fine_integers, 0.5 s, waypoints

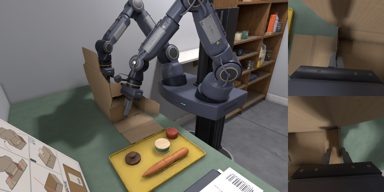R 490 -218 851, 13 3 -99, 1 -100 -3, 36. L 499 19 815, 41 1 -91, 1 -100 0, 2. Base. Camera 767 625 1205, -47 -77 -43, -83 55 -6
49034,-21840,85073,-31074,-182,-1953,3608,49936,1924,81530,-30659,-214,-6621,224,0,0,0

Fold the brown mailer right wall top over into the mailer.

48560,-20674,86229,-28803,233,-604,6234,49919,1918,81170,-30712,-200,-6416,35,1,4,-1
